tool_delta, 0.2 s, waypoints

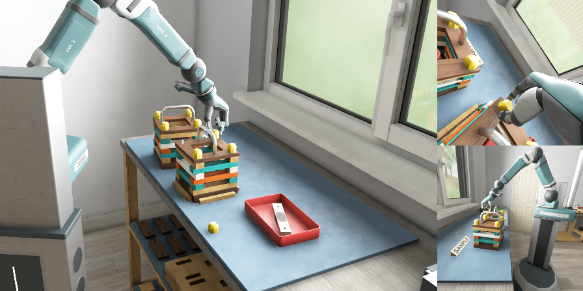R 7 537 1409, -2 99 -14, 76 11 64, 13, tips 14 26 125, 15 64 125, 7 44 73. Base. Camera 714, 1 38 92, 100 -3 0

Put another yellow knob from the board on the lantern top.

R498500500498534548487t501510497i501492497m500500499 B500500500
